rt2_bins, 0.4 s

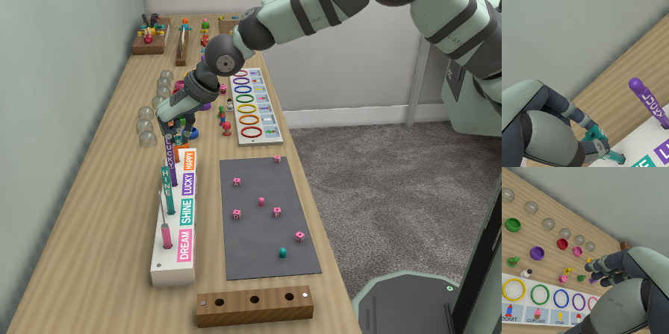R 546 -266 331, 0 0 -100, 97 -26 0, 81, tips 13 -10 103, 18 89 104, 3 90 105, -11 90 102. L 665 256 195, 5 -14 -99, -94 -35 0, 4, tips 12 -26 105, 13 -49 106, 6 -37 55, -8 -36 48. Base. Camera 361 940 600, 19 -82 -54, -98 -22 -1

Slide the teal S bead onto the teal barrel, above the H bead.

0 128 128 128 128 128 128 0 128 128 128 128 128 128 128 128 128 128 128 128 141 159 126 129 130 138 255 128 128 128 128 128 128 128 128 128 128 128 128 128 128 128
